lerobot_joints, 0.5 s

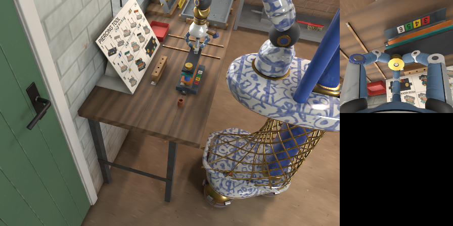R joints -1 28 -21 127 22 28 -79, 405 -109 894, 0 0 -100, 75 67 1, 30, tips 0 -23 132, 19 11 133, -20 12 133. Torso joints 574. Base. Camera 231 1048 1745, 15 -64 -75, -96 -29 5
{"j1.pos": -0.8, "j2.pos": 28.3, "j3.pos": -21.3, "j4.pos": 126.8, "j5.pos": 21.9, "j6.pos": 28.2, "j7.pos": -79.4, "grip.pos": 21, "thumb_x.pos": 0.0, "thumb_y.pos": -23.2, "thumb_z.pos": 132.4, "index_x.pos": 19.4, "index_y.pos": 11.4, "index_z.pos": 132.6, "middle_x.pos": -20.5, "middle_y.pos": 11.8, "middle_z.pos": 132.9, "t1.pos": 574.0, "forward.pos": 0.0, "left.pos": 0.0, "turn_left.pos": 0.0}

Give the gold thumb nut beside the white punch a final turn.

{"j1.pos": -3.1, "j2.pos": 28.6, "j3.pos": -23.9, "j4.pos": 126.8, "j5.pos": 24.4, "j6.pos": 28.7, "j7.pos": -70.4, "grip.pos": 9, "thumb_x.pos": 0.0, "thumb_y.pos": -13.1, "thumb_z.pos": 125.4, "index_x.pos": 4.1, "index_y.pos": 2.3, "index_z.pos": 120.7, "middle_x.pos": -4.2, "middle_y.pos": 1.6, "middle_z.pos": 120.9, "t1.pos": 574.0, "forward.pos": 0.1, "left.pos": 0.0, "turn_left.pos": 0.0}
